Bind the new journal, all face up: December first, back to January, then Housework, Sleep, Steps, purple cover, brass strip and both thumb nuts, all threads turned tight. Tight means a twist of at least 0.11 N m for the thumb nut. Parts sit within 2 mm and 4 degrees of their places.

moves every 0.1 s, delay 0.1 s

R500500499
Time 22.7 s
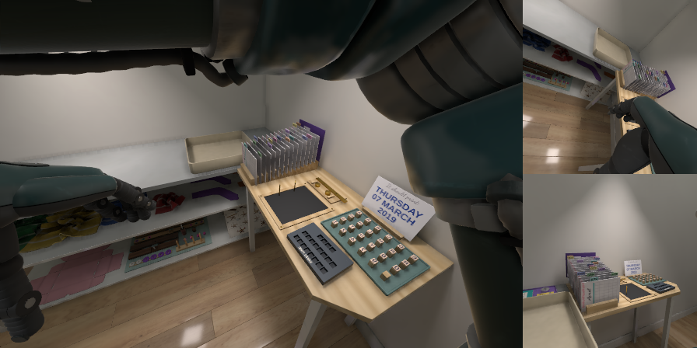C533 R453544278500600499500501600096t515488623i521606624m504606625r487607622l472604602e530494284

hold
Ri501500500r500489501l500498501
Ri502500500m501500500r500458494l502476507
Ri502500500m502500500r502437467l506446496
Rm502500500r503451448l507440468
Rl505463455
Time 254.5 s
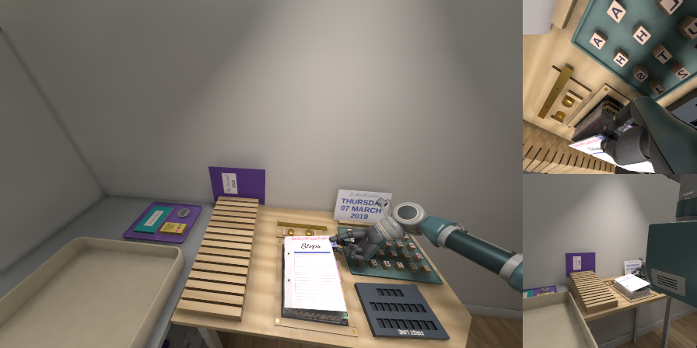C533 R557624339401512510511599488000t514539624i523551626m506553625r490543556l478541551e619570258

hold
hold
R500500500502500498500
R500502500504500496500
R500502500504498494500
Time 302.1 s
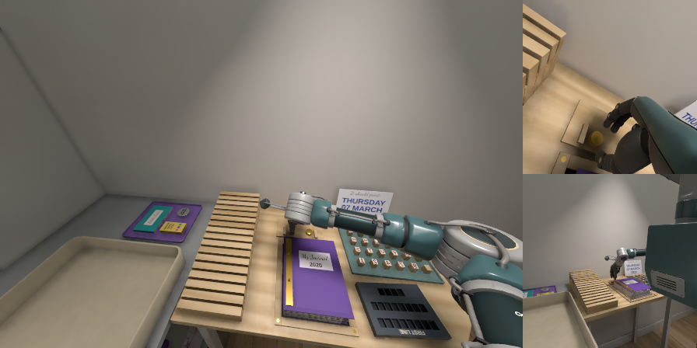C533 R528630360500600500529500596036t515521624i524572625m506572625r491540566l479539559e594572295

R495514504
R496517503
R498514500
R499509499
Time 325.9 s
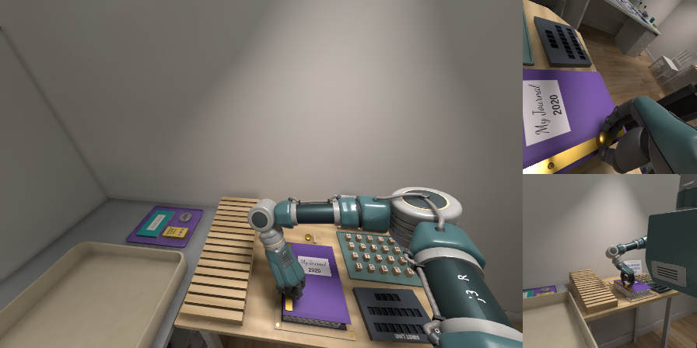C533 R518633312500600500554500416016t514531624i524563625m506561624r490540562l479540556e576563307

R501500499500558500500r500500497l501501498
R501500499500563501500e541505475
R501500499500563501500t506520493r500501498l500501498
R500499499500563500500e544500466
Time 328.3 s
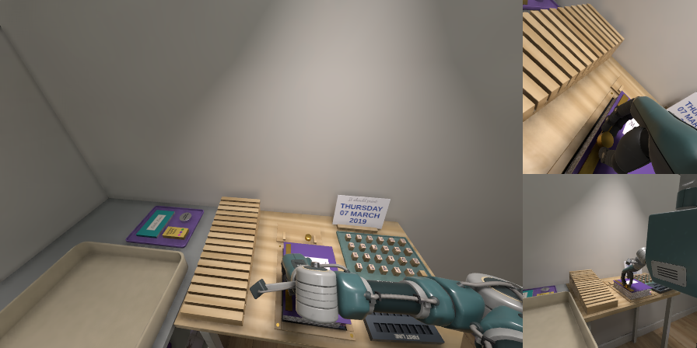C533 R519633312501600499466501594023t513528624i524566625m506565625r490542556l478542551e609585274

R498498500500451501500t500497500m500503500e522467479
R498498500500456501500
R499499500500459501500t501499500m500502500r500499502l500499502
R500499500500460501500t502499500r500499504l500499503
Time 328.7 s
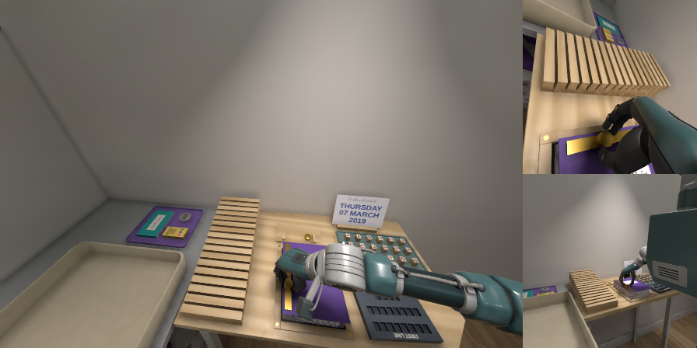C533 R518633312501600500419501559028t513525624i524569625m506568625r490542556l478542551e614574269

R499499500500459501500l501498506
R498499500500458501500r500499506l500499504
R498499499500454500500l500500502
R498499499500450500500r500500504l500500502e481505528
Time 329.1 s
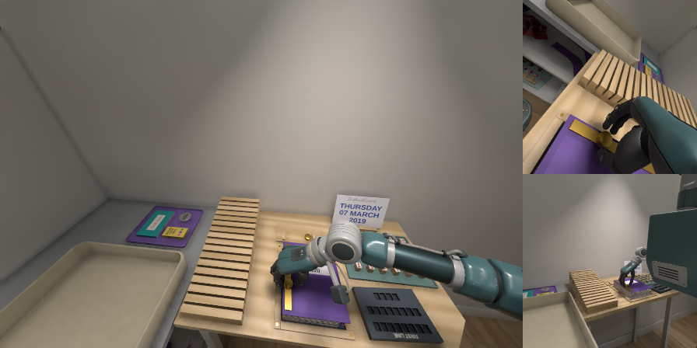C533 R518633313500600500400500503029t514525624i524569625m506569625r490540562l478540556e611574275

R498499499500445500500r500500502
R498500498500441500500r500500502e467504539
R498500498500439499500l500500502
R499500498500438499500i500499500m500499500l501499502
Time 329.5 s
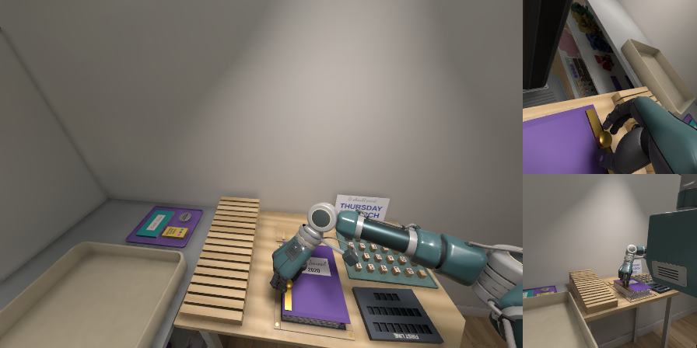C533 R518633312499600500437500422029t514525624i524569625m506569625r490540566l478540558e598576290

R499500498500438499500t501506500i500495500m500496500e458499535
R499501498500438499500t501509500
R499500499501438499500t500503500i500495500m500496500e459476530
R499500499501441498500t500497500i500495500m500496500e462456527
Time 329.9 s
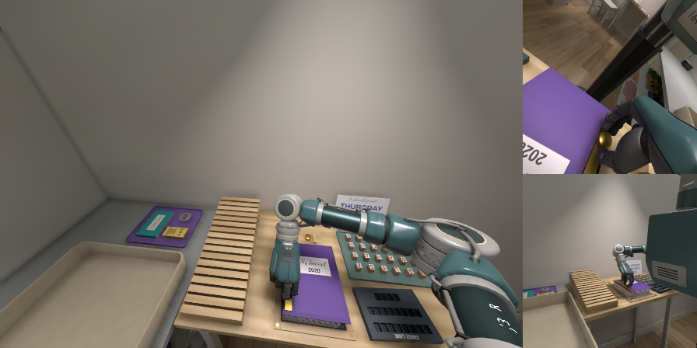C533 R518633312498600500522500402021t515529624i524565626m506565625r490540566l479539560e582572303

R500499499501478498500i500499500m500496500e484467512
R500500499500526499500t500506499i499496499m500499500
R502501500500555500500t501516496i498492497m500496498r500500497l500500498
R501501500500561501500t502522493i498489496m499493496
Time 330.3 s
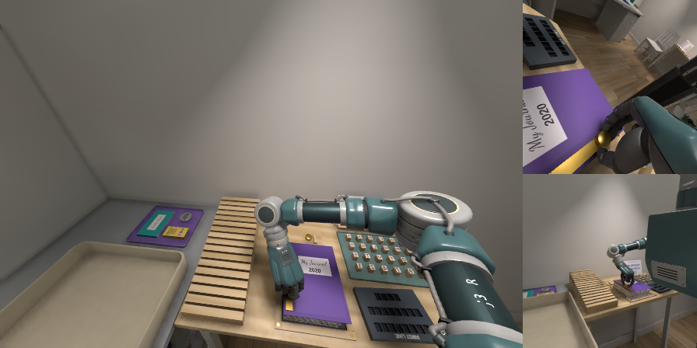C533 R519633312500600500518500402019t514529624i524564626m506562625r490540566l479539560e584566303

R500500499500561500500t504520494m499492496r500500497l501500497e544506469
R500500499501562500500t505520494i498490497r500500497
R500500499501562500500m500492497r500500497l501501497e543498461
R500500499501562501500i498489497r500500497
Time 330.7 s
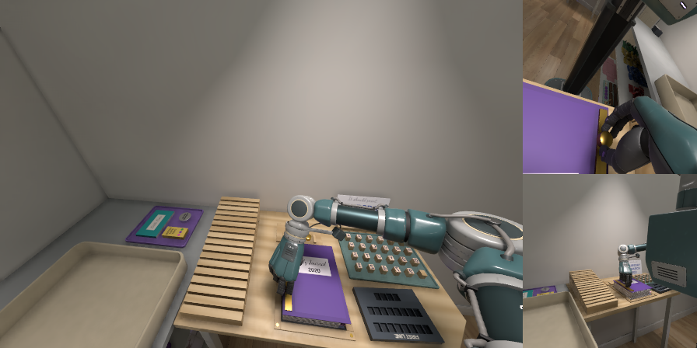C533 R518633312501600500435501424017t514531624i524563625m505562624r490540562l480539556e600567289

R499499499500557501500r500500497l500500498
R499499498500550501500t504518494r500500497l500500498e525493468
R499500498501546501500
R499500498501542501500
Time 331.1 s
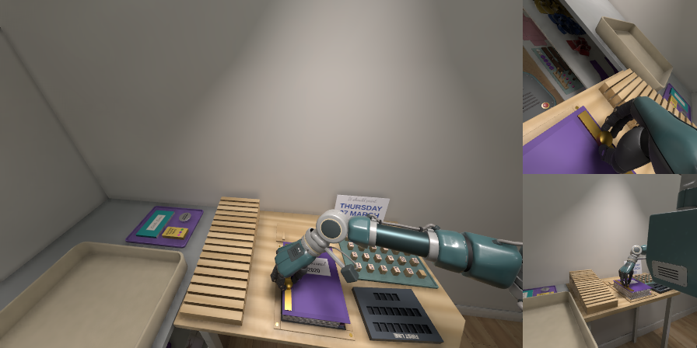C533 R518633313501600499400500493017t514531624i524564626m506562624r491540558l479540553e611564276

R499499498501538501500i498488496r499501499l500501499e511507480
R498500498500537500500e508520483
R498500498500539500500e505530485
R498500498500542500500r500501499l500501499e500537489
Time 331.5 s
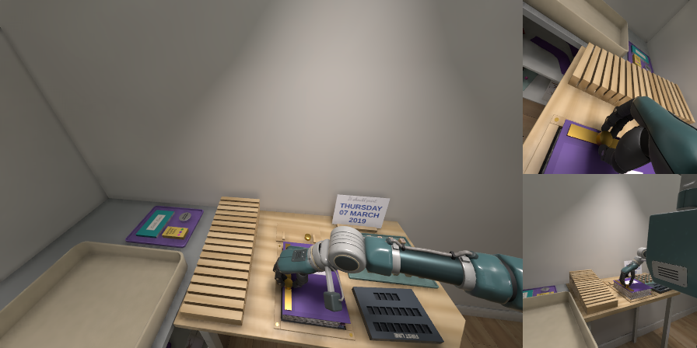C533 R518633312500600500412500548017t514531624i524563625m506562624r490540557l479541552e614571270

R498499498501545500500e492544496
R498499499501552500500e482547508
R498500499500558500500t503514496i499491498m500494498r500501500
R498499499500562500500t501505499i500497499m500498499
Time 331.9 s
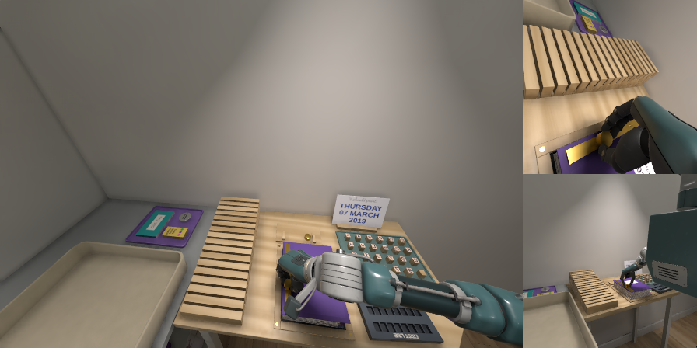C533 R518633312500600500464500593017t514531624i524563625m506562624r490541557l478541551e607590273

R498499499501554500500t500499500i500501500m500501500r500499500
R498499499501512499500t500499500i499502500m500501500r500499500e489507509
R499499499500467498500t501499500i499503500m500502500
R501499498500445498500t501499500i500503500m500502500
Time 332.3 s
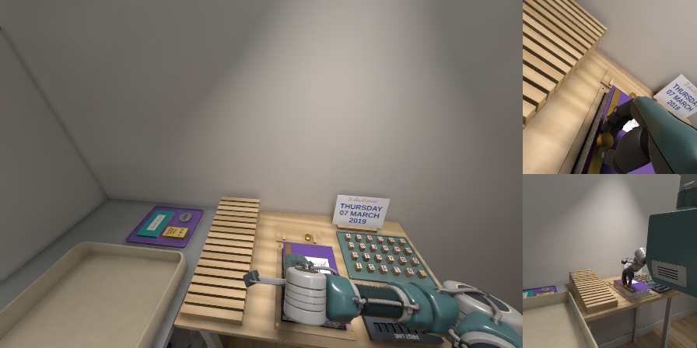C533 R519633312499600500505500600022t514528624i524564626m506564625r490541557l478541551e603594277

R501499498500442499500t500498500i500504500m500504500
R499499499499446500500i500504500r500500502l500499501e528462476
R498500500499452501500l500499502
R498499501500456501500t501499500i500501500m500502500r500501504l500499503
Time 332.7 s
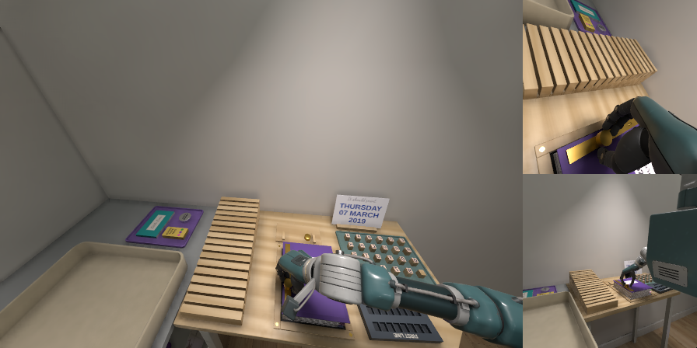C533 R518633312501600500427501568028t514526624i524569626m506568625r490541558l478541552e614580268

R499499500500457501500t501499500r500500504
R499499500500458501500m501501500l501498503
R498500499500457500500r500500502l501498503
R498500499500454499500r500500502l501499503
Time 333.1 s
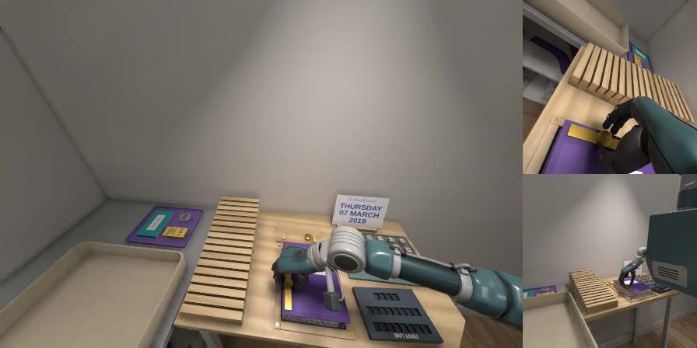C533 R518633313500600500402500521029t515525624i524570626m506569625r490541562l479539556e613577271

R498499499500450500500r500500502
R498499499499445500500r500500502l500500502e474505535
R498499499499441500500r500500502
R498499498500439499500
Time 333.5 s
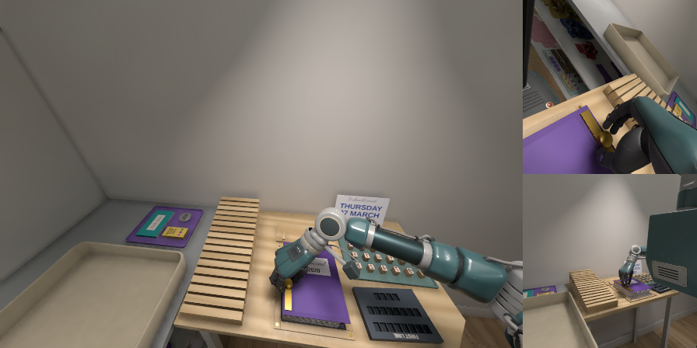C533 R518633312500600500414500449029t515525624i524570626m507569625r490541565l479538558e602579285

R498500498500438499500t500501500i500498500l500501501e460497540
R499500498500438499500t500504500i500494500m500496500
R499500499500438499500e461488532
R499501499501438499500t500504500i500494499m500496500e461470531
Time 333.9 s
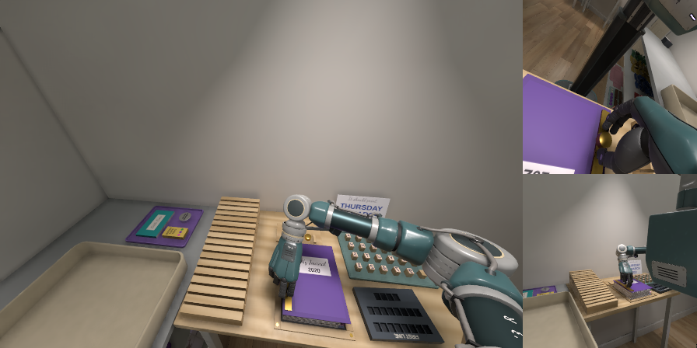C533 R518632312499600500486500401025t515527624i524566626m507567625r490541566l479539560e586577300

R499500499501439499500t500499500i500495500m500496500e461451529
R500499499500456498500i500499500m500496500e469457520
R500499500500480498500t500505499i499497499m500499500
Rt501514496i499493497m499497498r500500498l500500498
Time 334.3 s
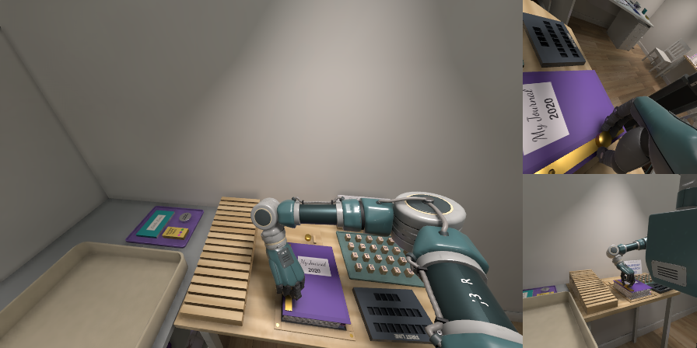C533 R519633312500600499555500417021t515527624i524564626m507562625r490541566l479539560e575562308

R500500500t502519495i499490497m499494497r500500497l501500497
R499500499501501500500t502515496i499492498
R499500499501518500500t503519494i498490497m500493497r500500497l501501497
R500500499500542501500t502515496i498491497m500495498r500500497e522505489
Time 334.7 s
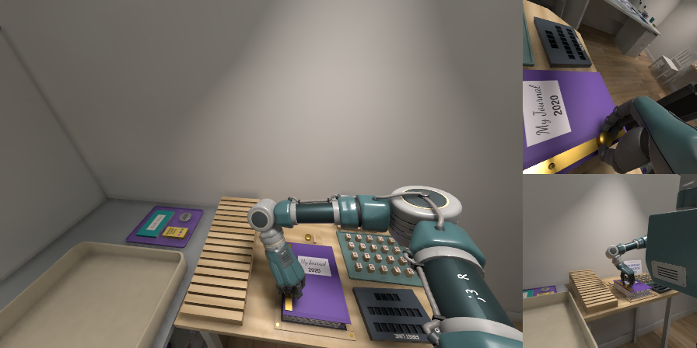C533 R518633312500600500554500416017t515530624i524563626m506562624r491541563l479539557e576563307

R500500499500557501500t502514496l500500498
R500500499500561501500t503516495i498490497m500494498r499500497l500500498e540504476
R500500499500562500500t504519494i498490497m500493497l500500498
R500500499500562500500t504521492i498488496m500491496r500501497l500501498e544501466
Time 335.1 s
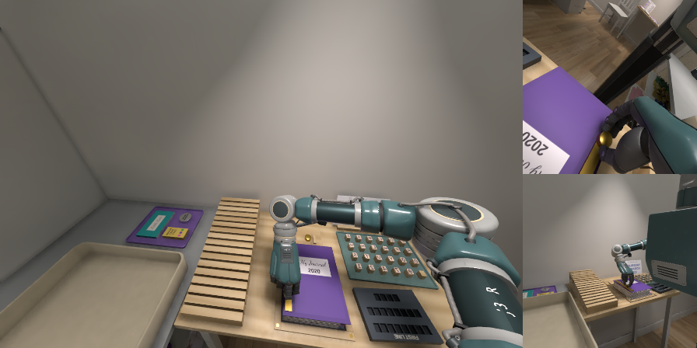C533 R518633312500600500476500403017t514530624i524563625m506562624r490540559l479540554e591564298

R500500499500562501500r500501498l500501498
R500500499501562501500e539497460
R500500498501556501500t505521493r500501499l500501499
R499500498501548501500e525488470
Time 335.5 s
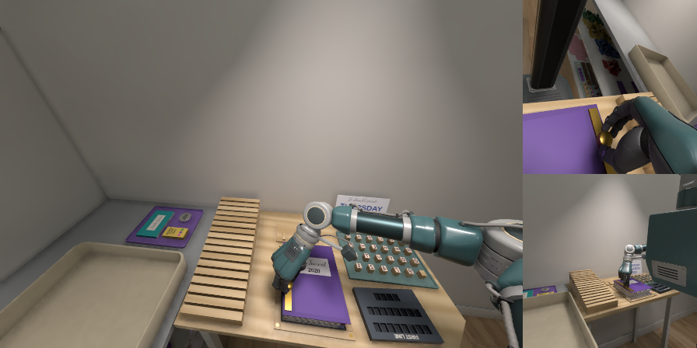C533 R518634312501600500410500457017t513531623i524563625m506562624r490541557l478541552e607564283

R499500499500544501500
R499500499500541500500r499501499
R499500498501537500500t505519493m500492497
R499500498501535500500t505520493
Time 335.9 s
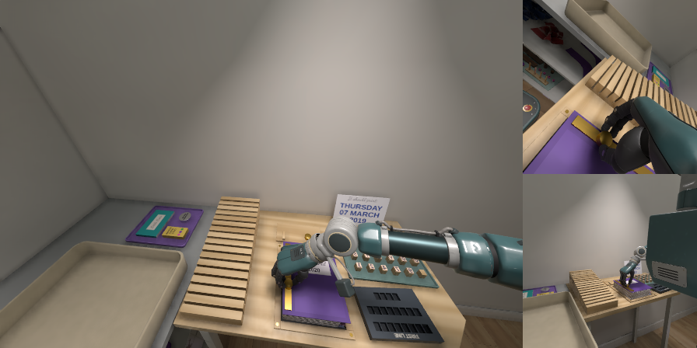C533 R518633313501600500403501524017t514531624i524563625m506562624r490543556l478542551e612559275

R499500498500536501500
R499500498500538501500
R498500498500540500500t504521493e502551489
R498500498500544500500e494566493
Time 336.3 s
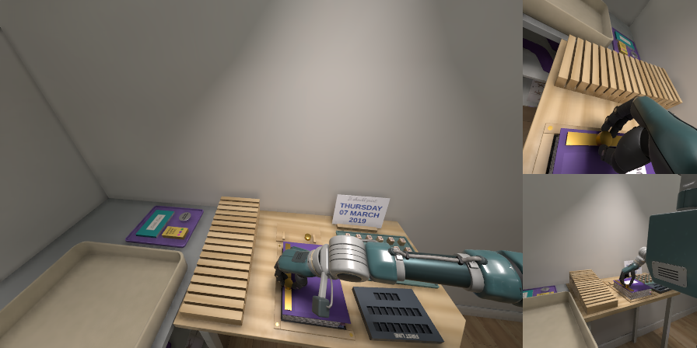C533 R518633312500600500424500565017t514531624i524563625m506562624r489543556l478542551e614567272

R499500499500555500500t505522492
R499500499501563500500t504514496i499492498m499494498
R498499499501563500500t501503499i500498499m500498499
R498499499500547500500t500499500i500501500m500501500
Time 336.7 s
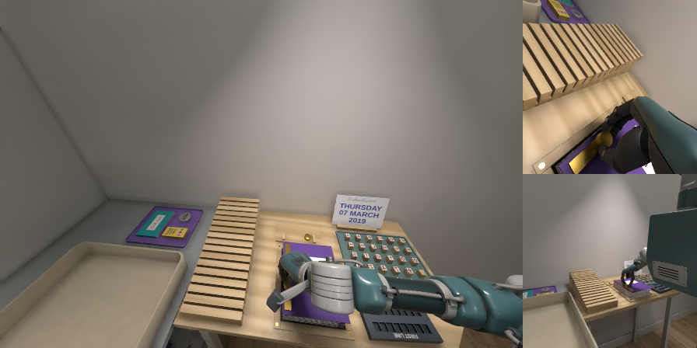C533 R518633312499600500501500600018t513530624i524563625m506562624r489543556l478542551e602589281

R499499499500503499500t500499500
R500499499500462498500t501499500i500502500m500502500
R501499498500444498500t501499500i500503500m500502500
R500499499500443499500t500497500i500504500m500504500
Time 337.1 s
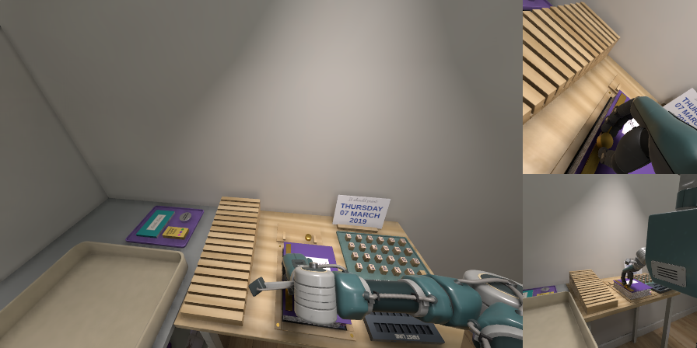C533 R519633312500600500481500598022t513527624i524564625m506565625r489543556l478542551e608584275

R499500499500449500500m500502500e524467475
R499500500499455501500i500502500m500501500r500500501l500500501
R499499500499458500500t501499500m500501500r500500503l501498503
R499499500500459501500m500502500r500499503l500499503
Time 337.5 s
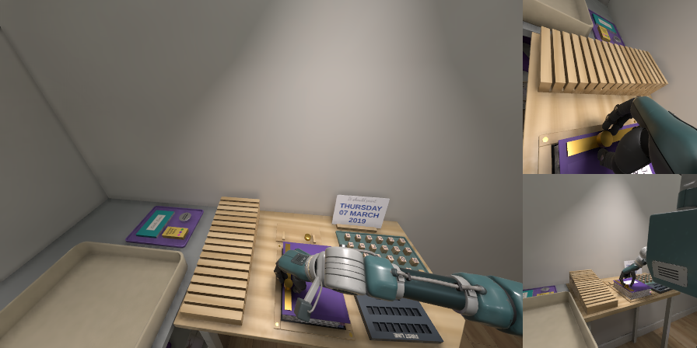C533 R518633312501600500422501562028t513525624i524568625m506567625r490542557l478542552e614574269

R499499500500460501500t501500500i499501500r500498506l501498505
R499499500500460500500r500499504l500500503
R498500499500457500500r500500504l500500503
R498500499500453500500r500500502l500500502
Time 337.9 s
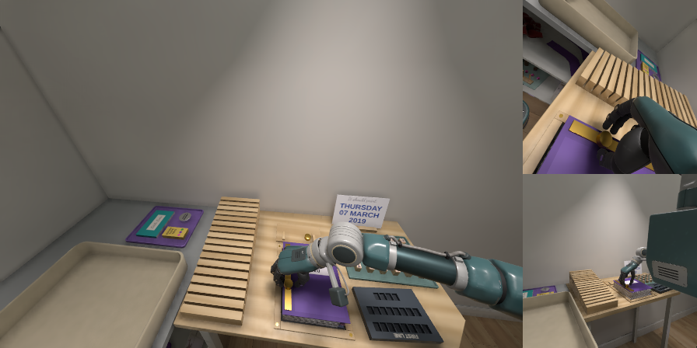C533 R518633312500600500400500500030t514525624i523569625m506569625r490541563l478540557e612572274

R498500499500449500500r500500502e476506532
R498499498500443499500r500500502l501500501
R498499498500440499500l501500501e464504540
R498499499499438499500r500499501
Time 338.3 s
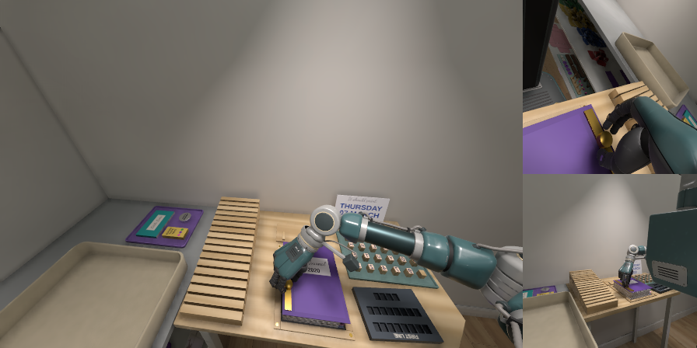C533 R518633312500600501431500428030t514525624i523569625m506569625r490541565l478540559e600575289

R499500499499438499500t501504500i500496500m500496500l500499501e458499537
R499501498500438499500
R499500499501438499500i500495500m500496500e460492528
R499500499501438499500t500498500i500495500m500496500e463487524
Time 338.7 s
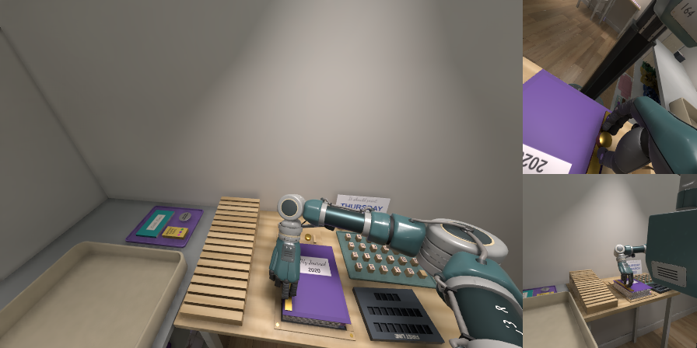C533 R518633312499600500502500400024t515527624i523566625m506566625r490540566l478539560e583573302

R500500499500460498500i500495500m500496500l501500500
R500500499500504499500t500499501i500499500m500499501
R501500500501540500500t501509498i499496498m500499499r500500499l501500499
R501501500501554500500t502518495i499492497m500495497r500500497l501500497e531504481
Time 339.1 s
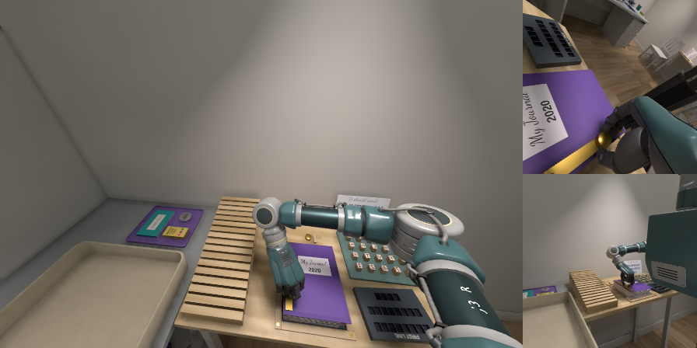C533 R519633312499600500530500405022t515526624i524564626m506563625r490540566l479539560e583573303

R499500500500555500500t502524492i499489496m499491495
R499499499500555500500t503521493r500500497l501500497
R499500499501555500500t503521493i498489496m499490496r500500497l501500497e539499468
R499499499501555500500
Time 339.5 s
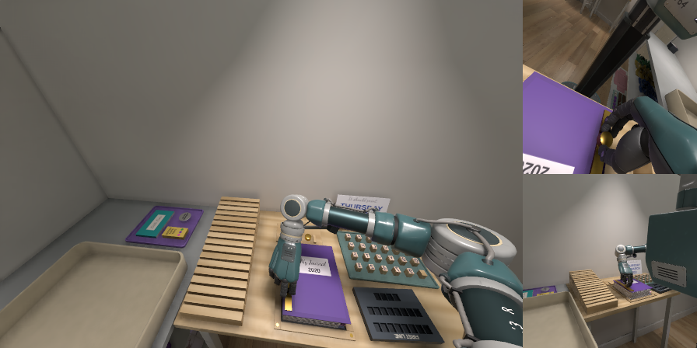C533 R518633312500600500452500412017t514530623i524562625m505562624r490540562l479539556e597573292

R499499499501555501500r500500497l500500498
R500499499501555501500l500500498
R500499499500553501500i498489497r500501497e528493464
R499499499500548501500i498488496l500501498
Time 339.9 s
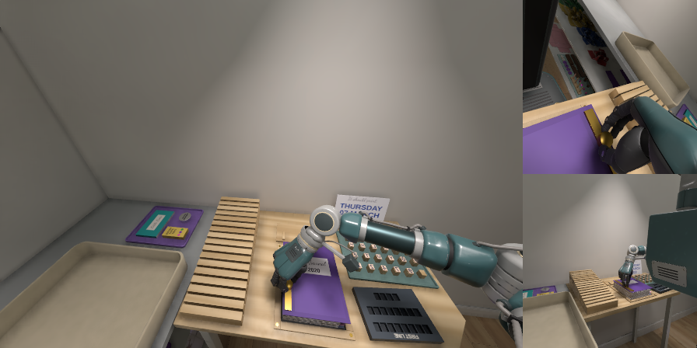C533 R518633312500600500404500473016t514531623i524562625m505562624r490540559l479539553e610572277

R499499499501543501500
R499500499501541500500e511503480
R499500499500540500500i497488496r500501499l500501499e508515482
R499500499500540500500e503526485
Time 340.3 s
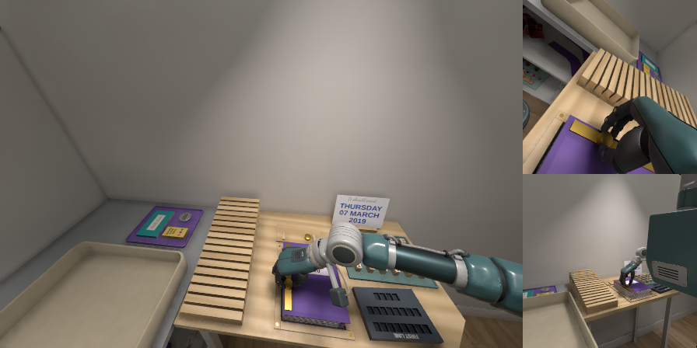C533 R518633312500600500406500535016t514531623i525562625m505562624r490541557l479540552e614573269

R499500499500544500500e497535490
R499499499500547500500t504520493r499502499l500501500
R499498500501534501500
R499499500501515500500
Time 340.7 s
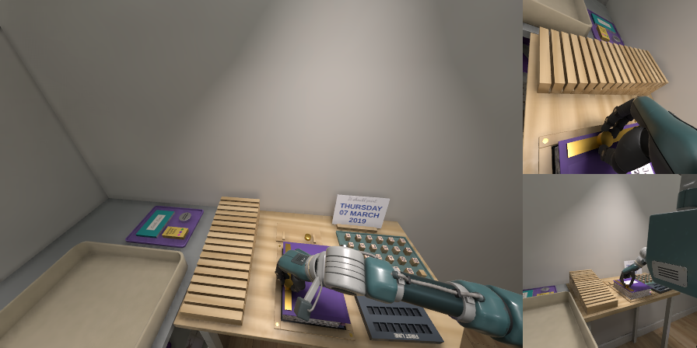C533 R518633312499600499445500583016t514531623i524562625m505562624r490542556l478541551e612585268

hold
hold
Rt504518494i498489496m500492497
Rt502507498i499496499m500497499
Rt500499500i500501500m500501500
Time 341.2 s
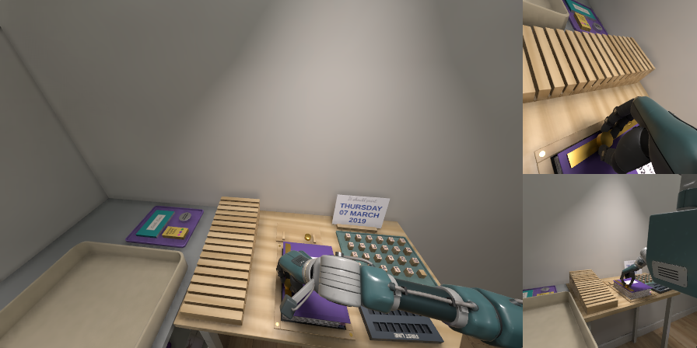C533 R518633312500600500450500587020t514528624i524563625m505563625r489543556l478542551e611586269

Rt500499500m500501500
Rt500499500i500502500m500502500
Rt500499500i500502500m500502500
Rt500497500i500504500m500503500
hold
Ri500503500m500502500r500499502l500500501
Rt501499500i499502500m501502500r500498504l501498503
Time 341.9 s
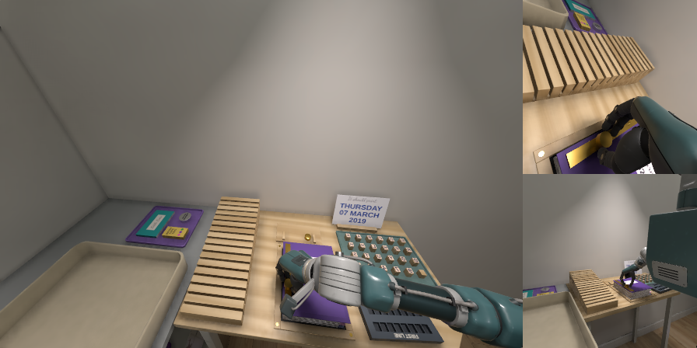C533 R518633312500600500450500587027t514525624i524568625m505566625r489543556l478542551e611586269

R499499499500499500500m501502501r500499503l500499503
R499499499500485500500m501502501r500499506l501498505
R499499499500467499500l500500503
R500499499500458500500t500499501r500499505l500500503
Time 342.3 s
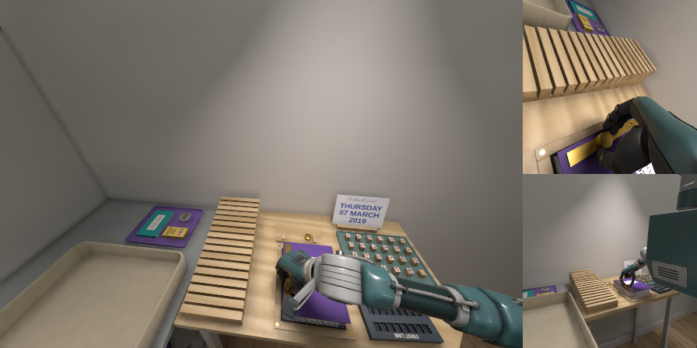C533 R518633312500600500438500578029t515525624i524569625m506569625r490541562l478539556e613582267

R499499500500457500500r500500502l501500502
R499499500500457500500r500500502l501500502
R498500500500456500500
R499500500500456500500l500500501
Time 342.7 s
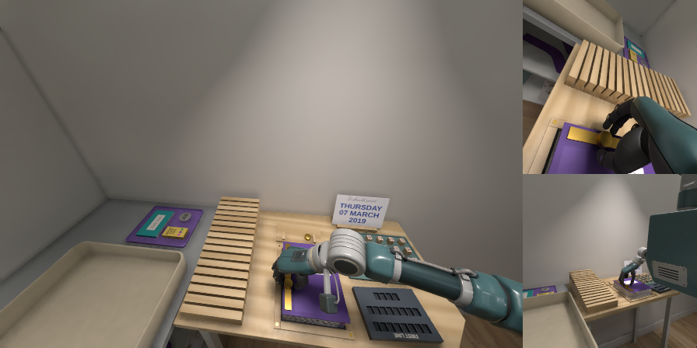C533 R518633312501600500404501527030t514524625i524569625m506569625r490540566l479540559e613578270

R498501499500454500500l500499501
R498502498500457500500t501505500i500496500m500496500
R498501498500474501500t501511500i500491500m500490500e489502515
Rt501504499i500499499m500498499
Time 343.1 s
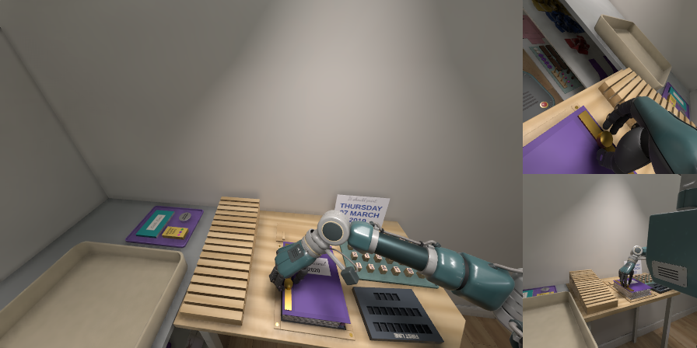C533 R518633312499600500406500465022t515528625i524565626m506565626r490540566l478539560e607580278

R500499498500499500500t501511497i499496499m500496498r500500498l501500498
Rt502522492i499492497m500493496r500500497
Rt504531487i498486495m499486494l501501497
Rr500500497
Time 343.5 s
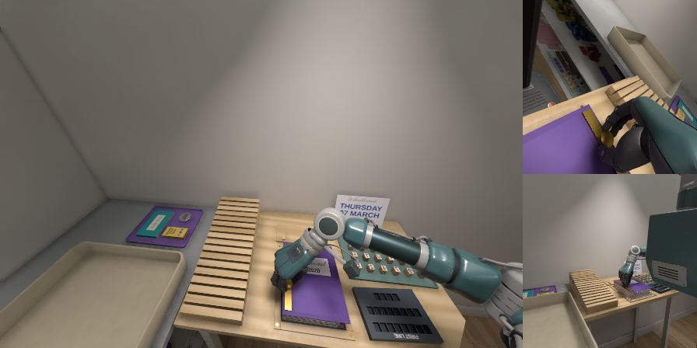C533 R518634312499600500407499464016t515532624i523563625m506563624r490540564l479539557e607580278

Ri498486495m499486494r500500497l501501497
R498498499500504500500m500487494r500500497
R498499499500514500500r500500497l500500498
R499499499500524500500t504530487r500501497l500500498
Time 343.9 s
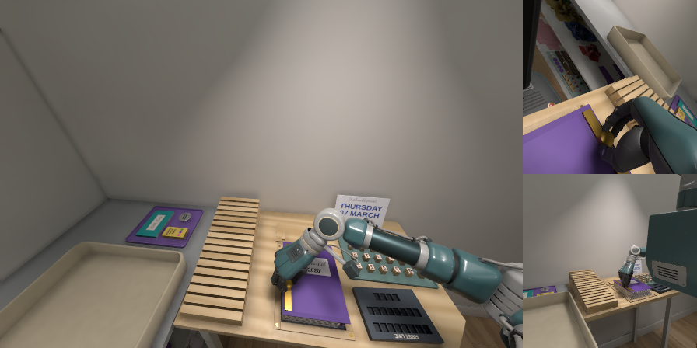C533 R518634312499600500405499468015t514532624i523563624m506562624r490540561l479540555e608580277

R499498499501528500500
R499498499501529500500t507529487r500501498l500501498
R499498500500529500500
R499498500500526500500
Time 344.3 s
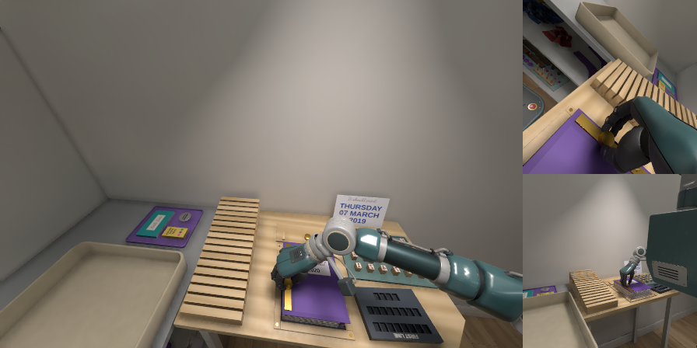C533 R518634312500600500401500512015t510532623i524562624m507563625r490541558l478541552e612578270

R498498500501515500500t511529488r500501499l500501499
hold
R499498500500501500500
Rt513529487m499484493r500501499
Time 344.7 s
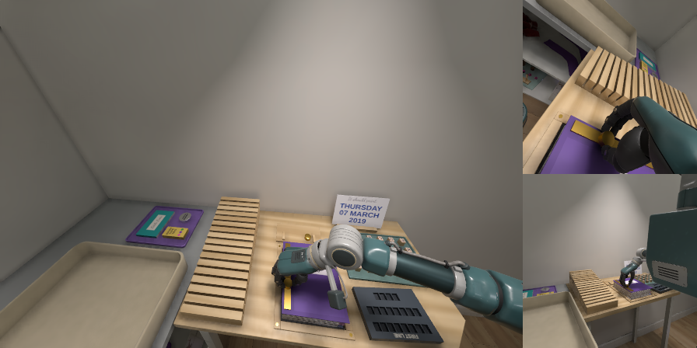C533 R518634312500600500403500525015t510533623i524562624m507564625r490542557l478542551e613578269

hold
hold
hold
hold
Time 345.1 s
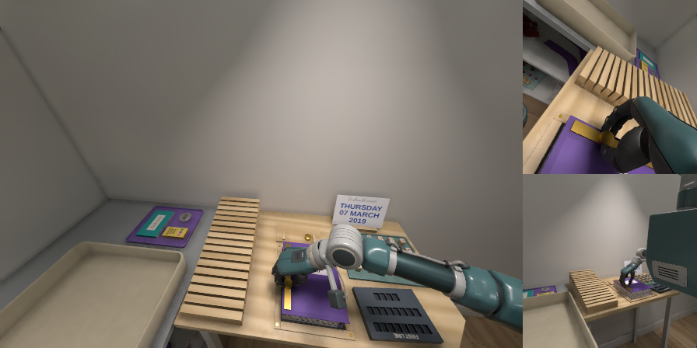C533 R518634312500600500403500525016t512532623i524562624m507564625r490543556l478542551e613578269

Rt513529487i497486495
Rt509521493i498490497m499489496
Rt503506498i499497499m500497499
Rt499500500i500501500m500501500
Rt500499500
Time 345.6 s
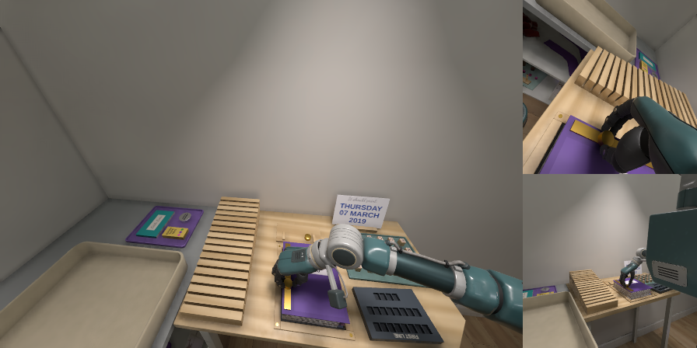C533 R518634312500600500403500525018t512531624i524563625m507564625r490543556l478542551e613578269

Rt500499500i500502500m500501500
Rt500498500i500502500m500502500
Rt501493500i500506500m500506500r500499502l500499501
Rt503491500i500508500m499508500r500500504l501498503
Rt503494500i500506500m499505500r500499504l501497504
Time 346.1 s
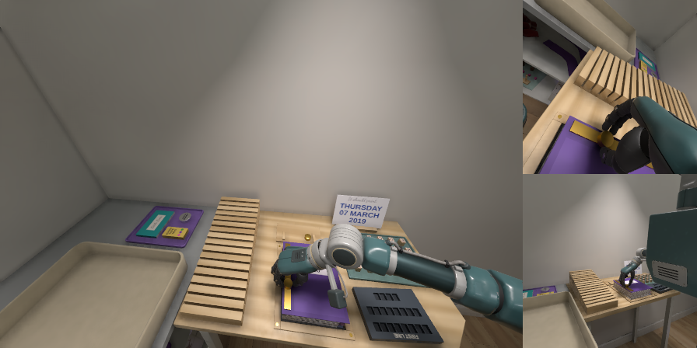C533 R518633312500600500403500525029t512526624i524569625m507570625r490542557l478541552e613578269

Ri500502500m499501500r500498507l501499505
hold
Rr500499504l500500502
R499496499l500500502
